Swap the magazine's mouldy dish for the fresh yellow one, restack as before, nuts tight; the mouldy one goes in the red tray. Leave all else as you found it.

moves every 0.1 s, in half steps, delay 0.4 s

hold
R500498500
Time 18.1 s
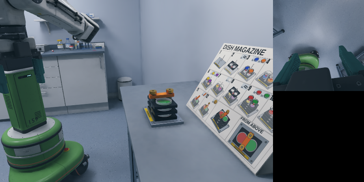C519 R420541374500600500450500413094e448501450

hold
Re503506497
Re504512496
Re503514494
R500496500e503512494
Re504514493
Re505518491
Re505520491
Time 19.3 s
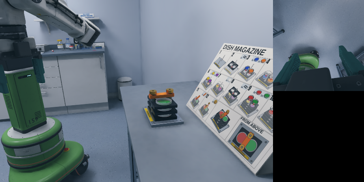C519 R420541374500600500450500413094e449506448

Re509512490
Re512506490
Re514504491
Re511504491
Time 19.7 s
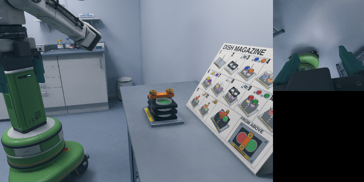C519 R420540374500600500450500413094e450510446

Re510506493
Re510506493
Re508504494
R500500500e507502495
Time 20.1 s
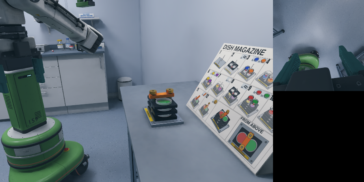C519 R420540374500600500450500413094e453512444

Re504502496
hold
Re501502499
hold
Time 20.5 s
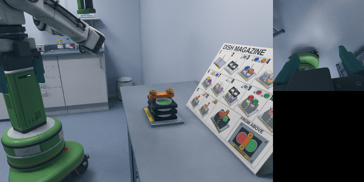C519 R420541374500600500450500413094e455513443

hold
hold
hold
hold
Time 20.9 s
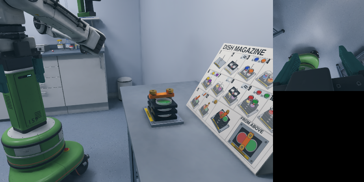C519 R420540374500600500450500413094e455514442

B502499500
B506498500
B510496500
B513494500
B517493500
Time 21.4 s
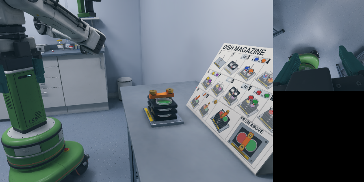C519 R420541374500600500450500413094e455514442

B522491500
R500502500 B525489500
B528488500
B531487501
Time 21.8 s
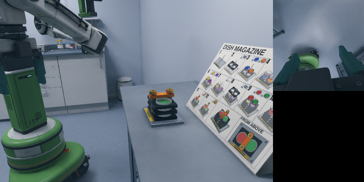C519 R423541371500600500450500413094e458514438

B534486501
B536485500
B537485500
B538484500
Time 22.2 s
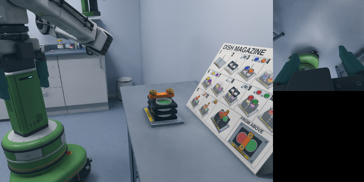C519 R430541361500600500450500413094e465514429

B539483500
B539484500
B539484500
B538484501
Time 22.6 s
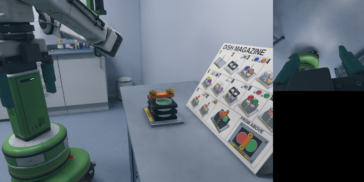C519 R440541348500600500450500413094e476514416

B537485501
B535486500
B532486500
B530487500
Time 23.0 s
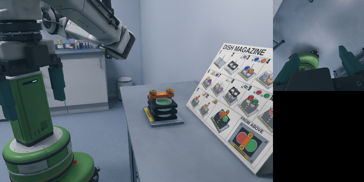C519 R452541333500600500450500413094e487514401

B527489500
B524490500
B521491500
B517493500
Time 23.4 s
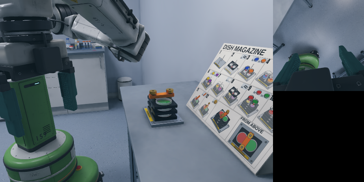C519 R462541320500600500450500413094e497514387

B512495500
B508497500
hold
hold
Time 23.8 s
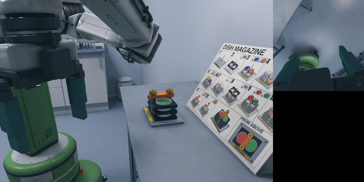C519 R470541310500600500450500413094e505514378

hold
hold
hold
R514500521500518500460e524484522
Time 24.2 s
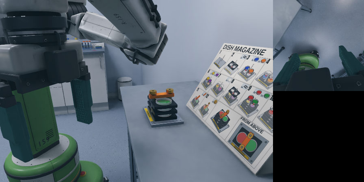C519 R472541307500600500450500413094e507514375

R530500544500540500460e549464547
R550500573500566500460e571440579
R559502592500586500500e581420607
R566502609501596501460e578414628
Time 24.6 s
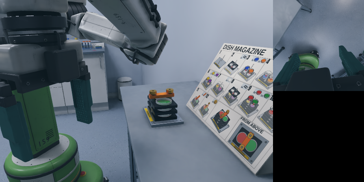C519 R472541308500600500449500414094e507514375

R564502613501600501467e561446632
R562504616501602501500e544484630
R558504618501602501500e533504630
R553504619503604500500e523510632
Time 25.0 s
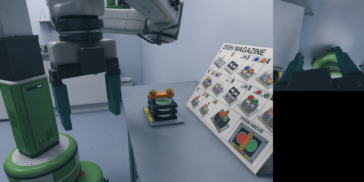C519 R483541324501600499412500452073e521502391

R551504620501604499500e512512635
R546502615500602500500e500506633
R543504613501600501500e490498629
R539506609503598500500e481520621
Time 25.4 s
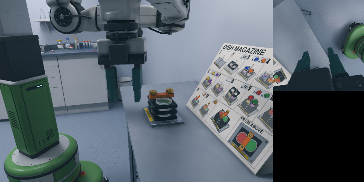C519 R496543349500600499403500525044e531496419

R534506607501598499500e471540617
R531506605500596500500e463528618
R529504602500594500500
R526506599501592499500
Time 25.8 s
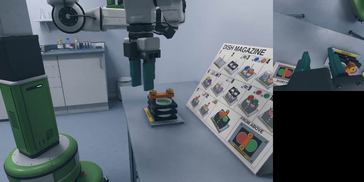C519 R506543374500600500447500585044e532497448

R524506598501592499500
R521508595501590501500
R516510577501574501500e444504576
R511512553500554500500
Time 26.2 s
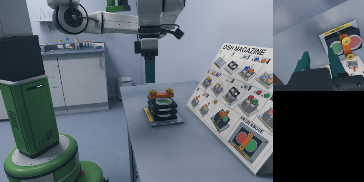C519 R512545397500600499515501599044e524503474

R506508529500530500500
hold
hold
hold
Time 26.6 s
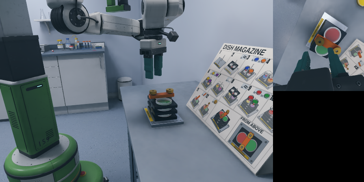C519 R516547415500600500568500574044e511506494

R497510497e501494499
R494522495e500492503
R493534493e500488503
R494542495
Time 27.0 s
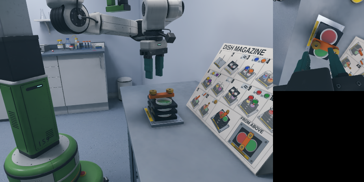C519 R516548417500600500574500568044e507506498

R496544496
R497542497
R500534500
R501524501501500499473
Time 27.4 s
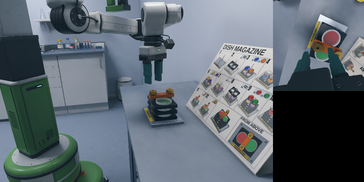C519 R515553416500600500574500568044e507505498

R500514500
hold
hold
hold
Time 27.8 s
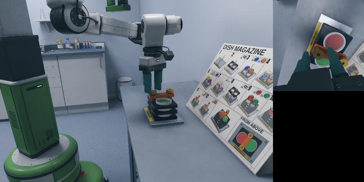C519 R515562416500600500574500568044e506509498

hold
R500500500
hold
hold
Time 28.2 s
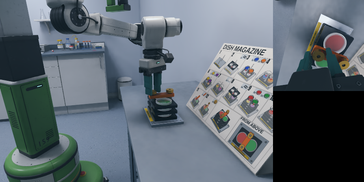C519 R515563416500600501574500568032e506510497

R500500500500452500500
R500500500500402500500
R500500500499382499500
R500500500499380499500e492526500
R500500500500380500500
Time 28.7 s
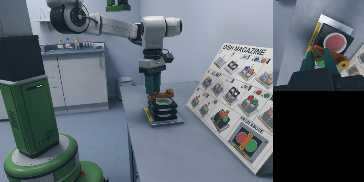C519 R515563416500600501571500570026e506510497

R500500500500380500500
R500500500500380500500
R500500500500382500500
R500500500500386500500
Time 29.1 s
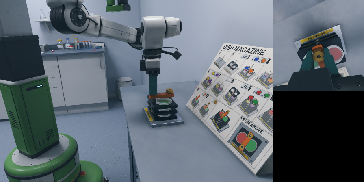C519 R515563416500600500492500600026e505516497

R500500500500390500500e499500501
R500500500500390500500e502490504
R500500500500390500500e501494501
R500500500500390500500e501496501
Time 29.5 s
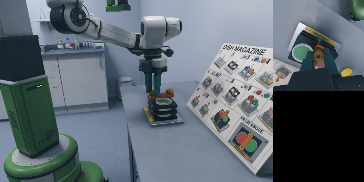C519 R515563416500600500418500557026e504523495

R500500500500386500500
R500500500500384500500e500498500
R500500500500388500500e500496500
R500500500500390500500e498508496
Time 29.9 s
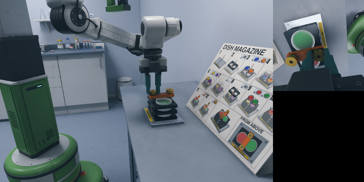C519 R515563416500600500402500479026e503524495

R500500500500392500500e501496499
R500500500500392500500e501494499
R500500500500392500500e498506496
R500500500500390500500e501496499
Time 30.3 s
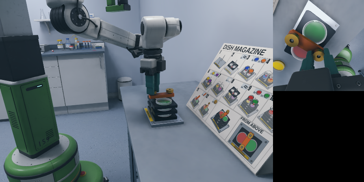C519 R515563416500600500451500413026e503524495

R500500500500390500500
R500500500500392500500e503494500
R500500500500388500500e503492500
R500500500500386500515
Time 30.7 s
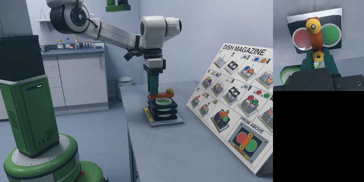C519 R515563416500600500529500404026e503524495

R500500500500422500509
R500500500500468500500
hold
R499500501500504500500
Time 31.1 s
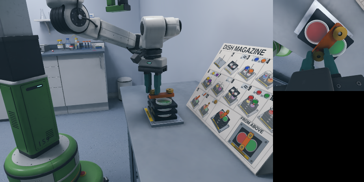C519 R515563416500600500590500457026e503523495

R499500501500540500500e504480504
R500498500500586500500
R500498500500612500500
R500500500500620500500e507462510
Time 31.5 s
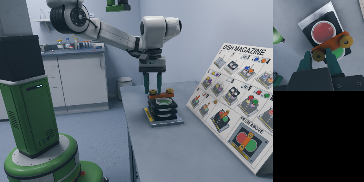C519 R515563416500600500598500480035e503527494

R499500499501620501500
R500498500500620500500
R500500500499620501500
R499500501500618500500e506468503
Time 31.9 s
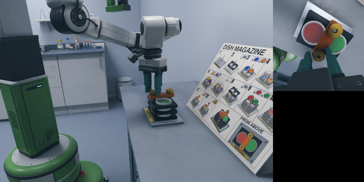C519 R515563416500600500566500425035e504522496

R499500499500618500500
R500498500500620500500
R500498500500620500500e506470503
R500498500500618500500
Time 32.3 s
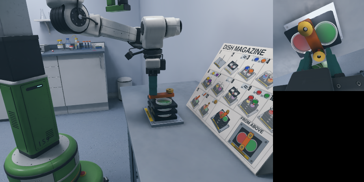C519 R515563416500600500483500401035e505515497

R500500500500616500500
R500500500500616500500e501494499
R500500500500614500500
R500498500500614500500e500500500
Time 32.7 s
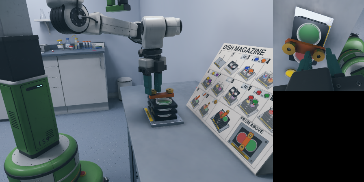C519 R515563416500600500413500451035e507508498

R500498500500614500500e499506501
R500500500500614500500
R500500500500612500500e500500500
R500500500500612500500e499506501
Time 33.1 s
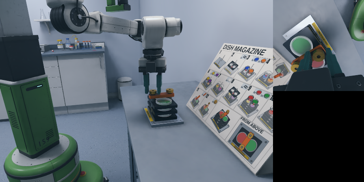C519 R515563416500600500406500534035e507505498

R500500500500614500500
R500498500500614500500e500500500
R499498499500614500500
R499500499499614501500e499502501
